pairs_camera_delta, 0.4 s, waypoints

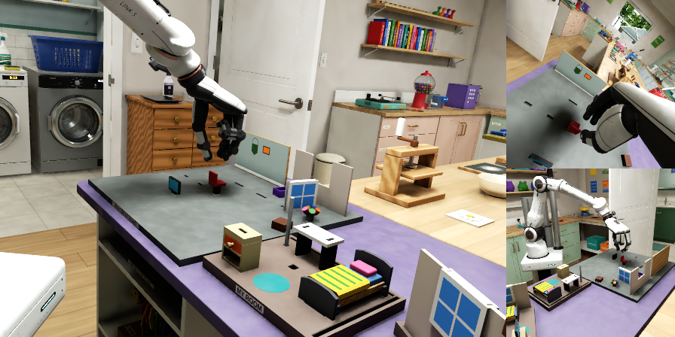R -92 -40 1076, -5 96 28, 81 -12 58, 22, tips 22 45 176, 34 88 178, 9 88 178, -14 57 94, -30 56 85. Base. Camera 378, 10 -96 -26

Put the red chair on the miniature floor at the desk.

position x=-7 y=+15 z=+13 rotation rx=+0.6 ry=-1.9 rz=-0.4 grip=+1 thumb thumb_x=+0 thumb_y=+0 thumb_z=+0 index index_x=+0 index_y=+0 index_z=+0 middle middle_x=+0 middle_y=+0 middle_z=+0 ring ring_x=+0 ring_y=+0 ring_z=-1 little little_x=+0 little_y=+0 little_z=+0 | base forward=+0 left=+0 turn_left=+0.0
